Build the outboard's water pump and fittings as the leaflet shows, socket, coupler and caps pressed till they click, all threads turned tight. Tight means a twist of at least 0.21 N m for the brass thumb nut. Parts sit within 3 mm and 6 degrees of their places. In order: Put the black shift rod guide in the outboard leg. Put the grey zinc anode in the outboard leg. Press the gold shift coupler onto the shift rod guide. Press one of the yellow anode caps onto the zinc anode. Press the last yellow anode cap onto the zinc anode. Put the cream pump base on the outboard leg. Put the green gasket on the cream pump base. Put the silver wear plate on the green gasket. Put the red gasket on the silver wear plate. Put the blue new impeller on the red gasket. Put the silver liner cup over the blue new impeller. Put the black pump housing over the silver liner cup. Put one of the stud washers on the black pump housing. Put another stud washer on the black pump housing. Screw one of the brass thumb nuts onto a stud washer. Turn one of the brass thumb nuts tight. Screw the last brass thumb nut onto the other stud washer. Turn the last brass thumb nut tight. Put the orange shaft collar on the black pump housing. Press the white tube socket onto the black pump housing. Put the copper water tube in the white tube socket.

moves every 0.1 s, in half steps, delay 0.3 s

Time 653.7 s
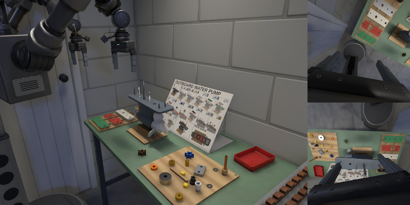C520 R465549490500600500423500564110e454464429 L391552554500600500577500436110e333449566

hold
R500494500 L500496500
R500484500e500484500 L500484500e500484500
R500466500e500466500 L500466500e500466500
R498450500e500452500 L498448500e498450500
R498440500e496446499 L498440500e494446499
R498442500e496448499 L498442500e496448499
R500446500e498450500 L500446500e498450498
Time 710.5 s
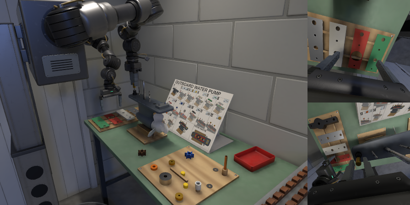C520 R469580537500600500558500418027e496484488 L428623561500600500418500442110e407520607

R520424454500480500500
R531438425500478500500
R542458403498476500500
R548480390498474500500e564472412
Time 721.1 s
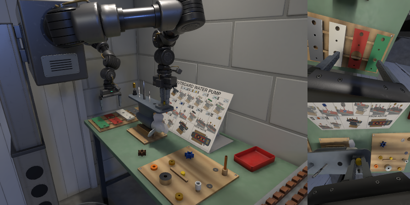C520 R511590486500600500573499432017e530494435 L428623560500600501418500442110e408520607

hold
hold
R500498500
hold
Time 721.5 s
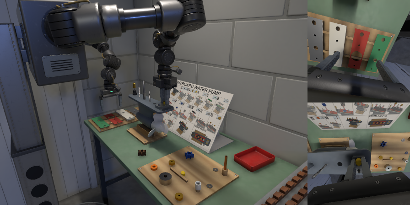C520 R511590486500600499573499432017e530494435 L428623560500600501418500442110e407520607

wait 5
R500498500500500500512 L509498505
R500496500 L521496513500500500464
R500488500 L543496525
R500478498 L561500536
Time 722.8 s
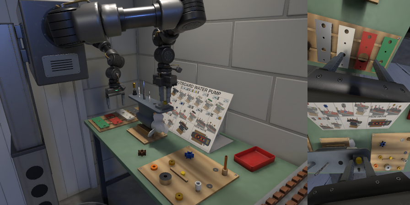C520 R511587485500600500573500432029e530492434 L437623566500600500418500442081e409518607

R521510413498508502500 L518558509
R525538400500508500505 L506540501
R526560394500508500500
R524570396500508500500e499546405 L498508500
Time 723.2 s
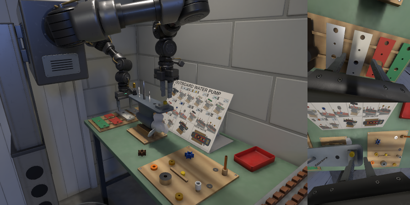C520 R513580478500600500571500430029e531487426 L448632572499600500419499442074e413522604

R523578400500508500500e494544410
R524582404500508500500e489550415
R522588409500508500500
R523588411500508500500
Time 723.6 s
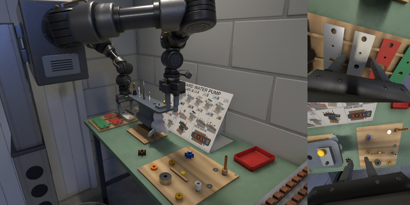C520 R518591458500600500568500426034e532494408 L449636572499600500419500442074e414525602

R522592415500508498500
R520594417500508498500
R519598424500508498500
R518598430500508500500e481544463
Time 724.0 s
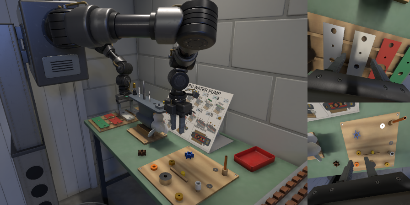C520 R523607441499600500564500423034e529504392 L449636572500600501419500441074e414526602

R515594445500506500500 L500500500
R509582462500506500500
R505562483e489546494
R501538494
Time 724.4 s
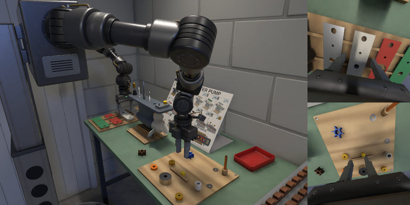C520 R526626427499600499560500420034e526514382 L448636572500600501419500441074e414526602

R500518500
hold
hold
hold
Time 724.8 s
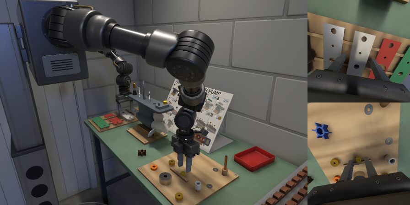C520 R527637423499600499558500419034e524522381 L449636572500600501419500442074e414525602

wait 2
R498502500
R496504501
R494506501
R496506501
R496508501
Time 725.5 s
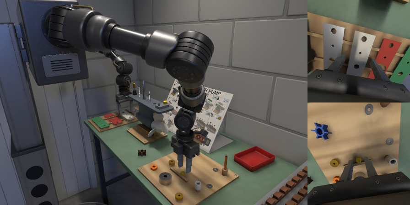C520 R527637423499600500558500419034e524522381 L449636572500600501419500441074e414525602

R500510500
R500512500502500498500
R500512500
R500514498
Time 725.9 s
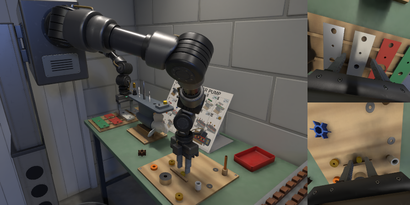C520 R526639424499600499558500419034e524523382 L449636572500600501419500441074e414525602

R500512500
R500512500
R500510500
R500508500
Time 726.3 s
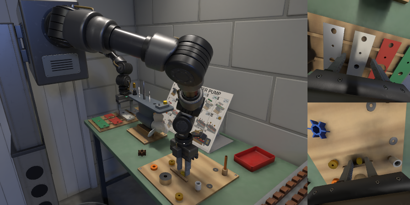C520 R526641424500600500558500419034e523525382 L449636572500600501419500441074e414525602

hold
hold
R500500500500500500475
hold
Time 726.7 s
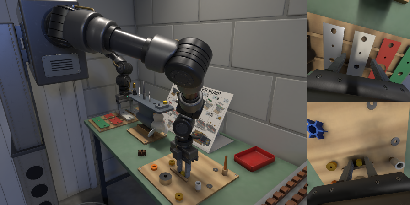C520 R526643424500600500558500419034e523526383 L449636572500600501419500441074e414525602

hold
hold
hold
hold
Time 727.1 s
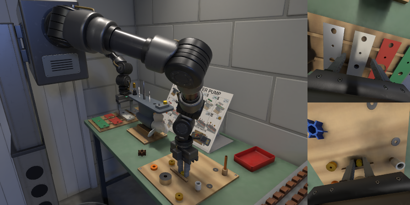C520 R526643424500600500558500419018e523526383 L448636572500600501419500441074e414525602

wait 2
R498490500
R498478500
R497458509
R493440519
R486422537
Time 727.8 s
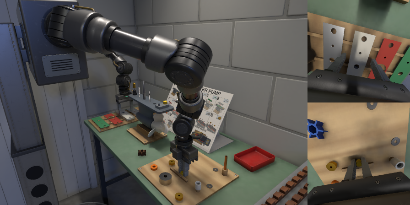C520 R526642424500600500558500419017e523525382 L449636572500600501419500441074e414525602

R481412552
R477408565e520458535
R474408572e525454548
R471410576
